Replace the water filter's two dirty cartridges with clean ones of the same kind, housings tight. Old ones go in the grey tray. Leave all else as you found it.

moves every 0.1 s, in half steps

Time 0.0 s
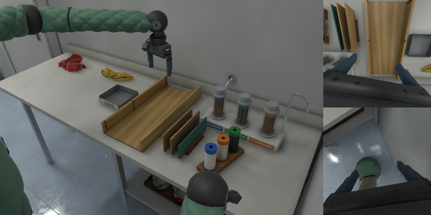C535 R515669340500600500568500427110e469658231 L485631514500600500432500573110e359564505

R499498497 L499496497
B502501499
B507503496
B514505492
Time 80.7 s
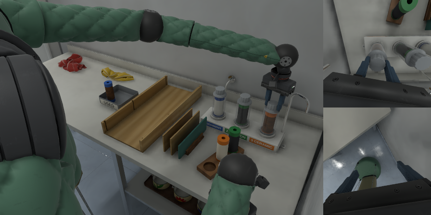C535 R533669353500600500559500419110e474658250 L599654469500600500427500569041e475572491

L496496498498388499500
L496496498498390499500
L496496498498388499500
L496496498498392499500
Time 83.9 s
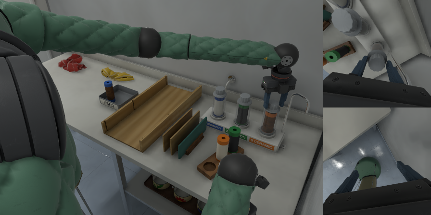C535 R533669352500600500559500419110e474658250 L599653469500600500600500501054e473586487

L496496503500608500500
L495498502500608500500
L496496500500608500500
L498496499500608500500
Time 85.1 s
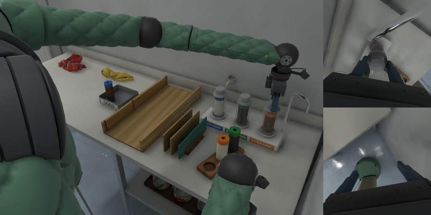C535 R533669353500600500559500419110e474658250 L599653469500600500467500406054e474577490

L496498500500500500460
L496496500500500500460
L496496500500500500460
L496496500500494500500
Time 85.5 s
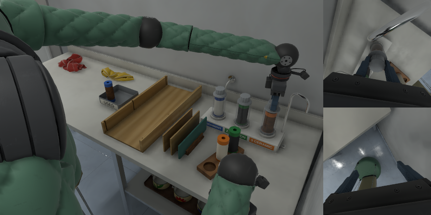C535 R533669353500600500559500419110e474658250 L599653469500600500467500406041e474577490

L496494500500456500500
L496494500500416500500e508520480
L496494500500400500500
L496494500498398499500
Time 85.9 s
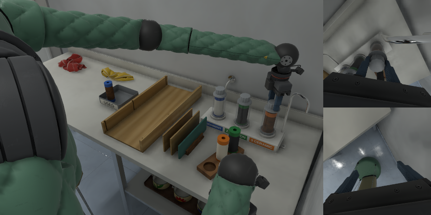C535 R533669353500600500559500419110e474658250 L599653469500600500518500402041e474580489

L496494498498398499500
L496494498500398500500
L496494498500398500500
L496494498500398500500
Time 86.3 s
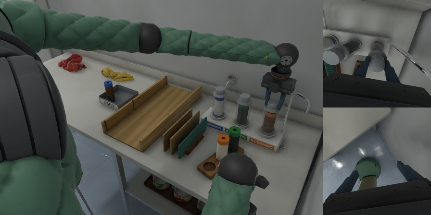C535 R533669353500600500559500419110e474658250 L599653469500600500582500443041e473582488

L496494498500396500500
L496494498500394500500
L496494498500398500500
L496494498498398499500e508522475
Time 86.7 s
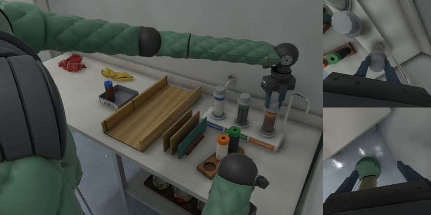C535 R533669353500600500559500419110e474658250 L599653469500600500598500517041e473586487

L498496499499396497500
L498496499498404499500
L497494501500440500500
L497490501
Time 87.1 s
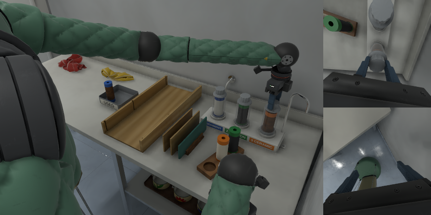C535 R533669352500600500559500419110e474658250 L599652469500600500568500574041e473589485

hold
L496492500
hold
hold
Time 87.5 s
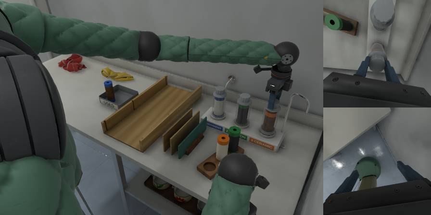C535 R533669353500600500559500419110e474658250 L599652469500600500567500574041e472589485

hold
hold
hold
L496494500
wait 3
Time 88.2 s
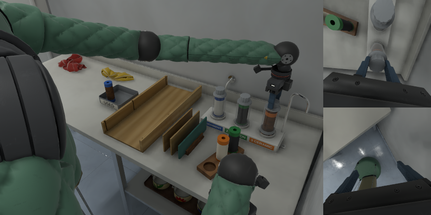C535 R533669353500600500559500419110e474658250 L598651469500600500567500574041e472589486

L497482501
L497464501
L496436500
L496418500
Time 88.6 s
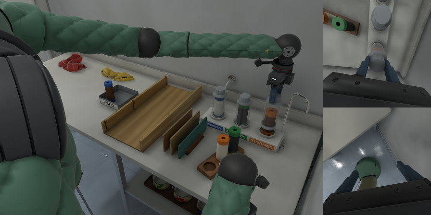C535 R533669353500600500559500419110e474658250 L599642469500600500567500574041e472586487

L496402500
L496400500
L496414498
L494434490498502499500
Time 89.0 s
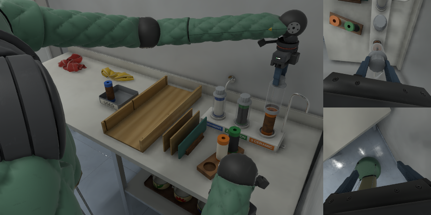C535 R533669352500600500559500419110e474658250 L598623468500600500567500574041e473578491

L487456468500506500500
L481470445500508500500
L475488422500508500500
L470504410500508500500
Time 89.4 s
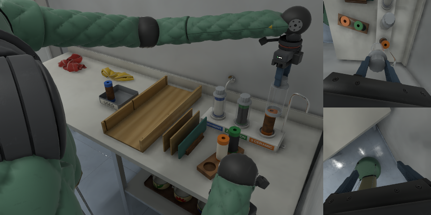C535 R533669352500600500559500419110e474658250 L594619455500600500571500570041e473578491

L474526416500508500500
L477550427498510499500
L480574447498510499500
L486586466500508500500
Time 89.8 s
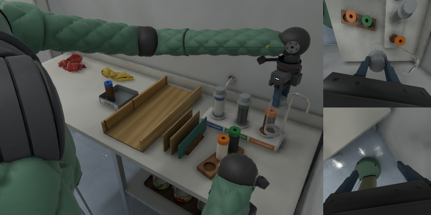C535 R533669352500600500559500419110e474658250 L590632441501600500576500565041e472585488

L490596481499508502500
L493594492500506500500
L495592497500504500500
L496588498
